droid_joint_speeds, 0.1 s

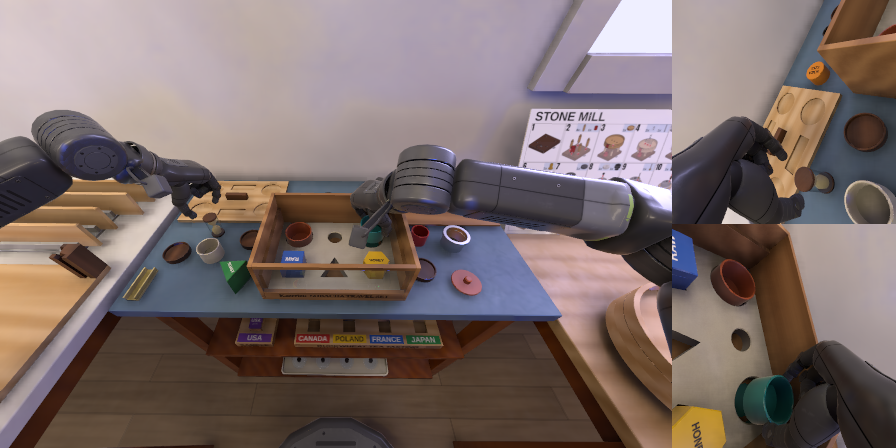R joints 108 36 -87 114 58 -76 36, 548 -82 77, 21 -26 -94, 78 63 0, 33, tips 15 14 124, 15 78 125, 6 45 63, -10 43 56, -22 42 51. L joints 109 64 -84 103 80 -64 8, 585 299 94, 9 15 -98, -86 51 -1, 27, tips 15 -18 124, 15 -76 125, 6 -44 74, -10 -40 66, -22 -39 59. Torso joints 137. Base. Head 0 32. Camera 203 1 430, 70 0 -72, 0 -100 0

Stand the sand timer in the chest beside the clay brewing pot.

[-0.03, 0.00, 0.00, 0.02, -0.03, 0.02, 0.04, 0.82, 0.000, 0.000, 0.000, 0.000, 0.000, 0.000, 0.000, 0.000, 0.000, 0.000, 0.000, 0.000, 0.000, 0.000, 0.000, 0.00, 0.00, 0.00, 0.00, 0.00, 0.00, 0.00, 0.72, 0.000, 0.000, 0.000, 0.000, 0.000, 0.000, 0.000, 0.000, 0.000, 0.000, 0.000, 0.000, 0.000, 0.000, 0.000, 0.000, 0.000, 0.000, 0.00, 0.00, 0.00]
